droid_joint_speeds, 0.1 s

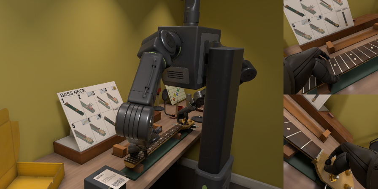R joints -60 46 6 119 6 -23 39, 218 -355 13, -1 0 -100, 100 4 -1, 12, tips 13 22 104, 13 57 105, 6 36 55, -8 34 50, -18 34 45. L joints -27 52 -52 121 -41 -37 108, 197 127 5, 2 -44 -90, -100 -5 0, 34, tips 12 -8 105, 12 -71 105, 5 -38 53, -8 -36 47, -18 -35 43. Torso joints 902. Base. Camera -350 892 525, 56 -79 -24, -81 -59 3

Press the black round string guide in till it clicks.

[-0.10, -0.04, 0.11, 0.11, -0.04, -0.01, 0.00, 0.84, 0.000, 0.000, 0.000, 0.001, 0.013, 0.000, 0.000, 0.000, 0.012, 0.000, -0.002, 0.019, -0.001, -0.007, 0.018, 0.00, 0.00, 0.00, 0.00, 0.00, 0.00, 0.00, 0.77, 0.000, 0.000, 0.000, 0.000, 0.000, 0.000, 0.000, 0.000, 0.000, 0.000, 0.000, 0.000, 0.000, 0.000, 0.000, 0.000, 0.000, 0.000, 0.00]
